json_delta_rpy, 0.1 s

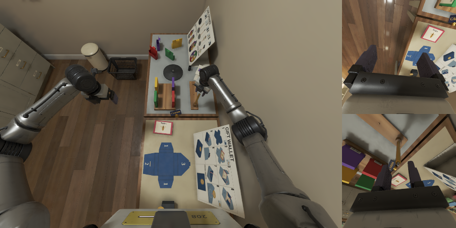R 627 -194 231, 0 0 -100, -65 -76 0, 40. L 494 325 372, 0 0 -100, 0 -100 0, 94. Base. Camera 215 0 915, 35 0 -94, 0 -100 0

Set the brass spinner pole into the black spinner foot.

{"right": {"position": {"x": 0.7, "y": 0.1, "z": -9.1}}}
